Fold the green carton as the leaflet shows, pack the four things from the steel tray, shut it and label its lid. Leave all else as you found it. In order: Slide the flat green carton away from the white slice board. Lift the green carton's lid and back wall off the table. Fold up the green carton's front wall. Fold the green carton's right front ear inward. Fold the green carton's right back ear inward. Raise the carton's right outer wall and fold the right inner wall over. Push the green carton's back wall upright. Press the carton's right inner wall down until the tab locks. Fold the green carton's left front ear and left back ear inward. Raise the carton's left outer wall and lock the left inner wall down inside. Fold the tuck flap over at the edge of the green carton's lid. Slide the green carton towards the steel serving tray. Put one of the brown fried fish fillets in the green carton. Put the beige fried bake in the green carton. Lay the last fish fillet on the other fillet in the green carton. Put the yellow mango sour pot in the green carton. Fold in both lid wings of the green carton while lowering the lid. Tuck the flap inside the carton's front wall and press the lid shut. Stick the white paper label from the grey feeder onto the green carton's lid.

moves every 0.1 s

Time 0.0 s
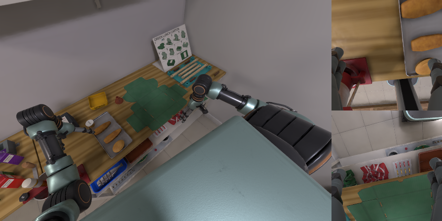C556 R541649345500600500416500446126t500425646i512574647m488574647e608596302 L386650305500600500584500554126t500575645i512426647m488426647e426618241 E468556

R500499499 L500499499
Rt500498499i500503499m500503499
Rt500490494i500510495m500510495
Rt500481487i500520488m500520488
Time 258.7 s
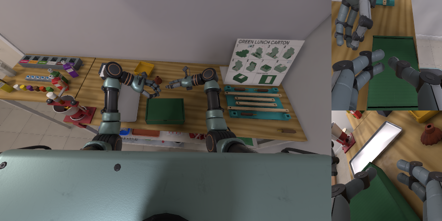C563 R508643366417552520548547574031t500476645i512523646m488524646e557621275 L490631346579561497497499400006t500511645i512488646m488489646e443622272 E501563

R506496500519497495500 L502488517
R505496500518496495500 L502488517501499499500
R505496500518496494500 L502488517
R506496500518497494500 L502489517500499499500
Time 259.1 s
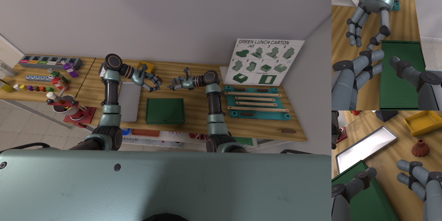C563 R510641367420551530546522586031t500476645i512523646m488524646e558623270 L490627353580560498498500400007t500512645i512488646m488489646e443619279 E501563

R506496500518497493500 L502489518
R505496501517497493500 L502489517500499500500
R505496501517497493500 L502488517501498500500
R505496500517497493500 L502488517
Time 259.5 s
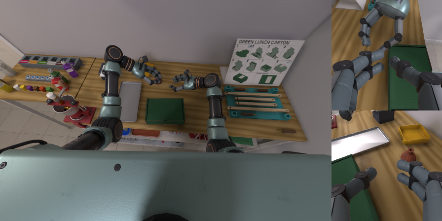C563 R513640368423550540543494590031t500476645i512523646m488524646e558624266 L491622361580560500500500400007t500512645i512488646m488489646e444614286 E501563

R506497500517497492500 L501488517500499499500
R505496500517497491500 L502488517
R505497500516497491500 L502489517500499499500
R505496501516497491500 L502489517
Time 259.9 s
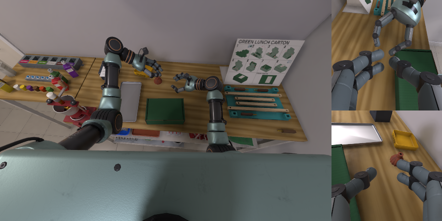C563 R515639369427548548537468587031t500476645i512523646m488524646e557626262 L492618369581559500501499400007t500512645i512488646m488489646e444609293 E501563

R505496501516497490500 L501488517501499499500
R505496500516497490500 L501488517
R505496500516497489500 L502489517500499499500
R505496500516498489500 L502489517
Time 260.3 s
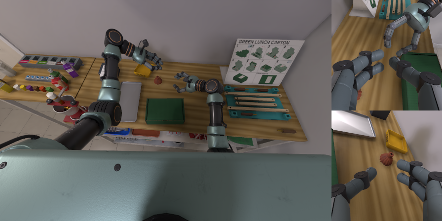C563 R518638369432547556526443578031t500476645i512523646m488524646e557627258 L493613376582557501502500400007t500512645i512488646m488489646e444603299 E501563

R505496501516498489500 L502488517500498499500
R506496501515498489500 L502488517
R506496500515498488500 L502488517
R505496500514498488500 L502488517501499500500
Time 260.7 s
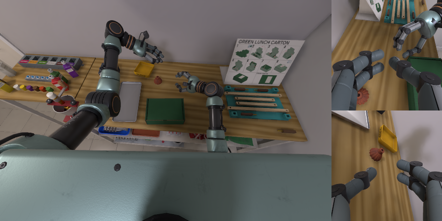C563 R520636370438544565513424564031t500476645i512523646m488524646e555627254 L493609384582557502503499400007t500512645i512488646m488489646e444595305 E501563

R505497500514498487500 L502488517501499499500
R505496501514498487500 L501489515
R505496501514499487500 L500493509
R505497500513499487500 L500497502
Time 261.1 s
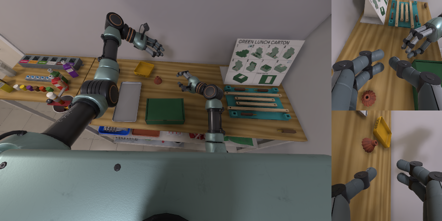C563 R522635371444541572496412547031t500476645i512523646m488524646e553628251 L494605391583556503504500400007t500512645i512488646m488489646e444587310 E501563

R505496500513499486500
R505496500512499487500
R503498500508499492500
hold
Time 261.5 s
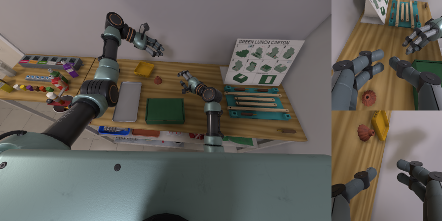C563 R524634372449538577480407532031t500476645i512523646m488524646e552628248 L494605391583556503504500400007t500512645i512488646m488489646e445587310 E501563

hold
R500499499500500500500
hold
B500504500
B500512501
